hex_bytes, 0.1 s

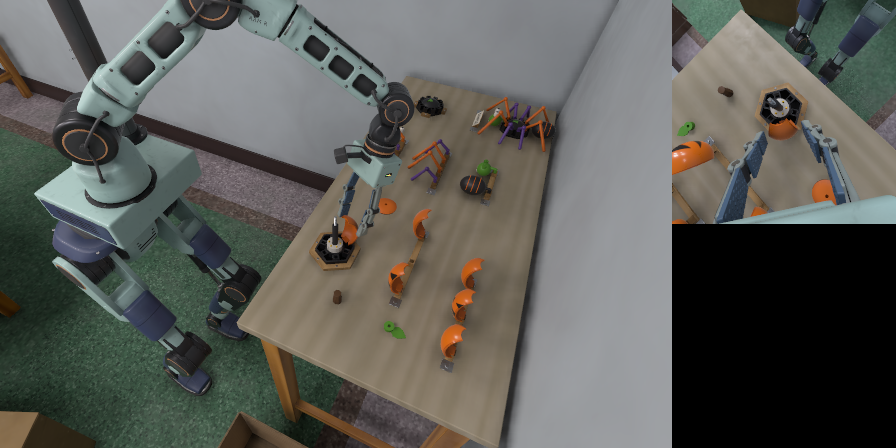R 49 679 596, -24 96 -18, -57 1 82, 62. Base. Camera 1569, 1 76 65, 100 -1 0

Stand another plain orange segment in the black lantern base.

8077FD7B98088017E58D8800800800
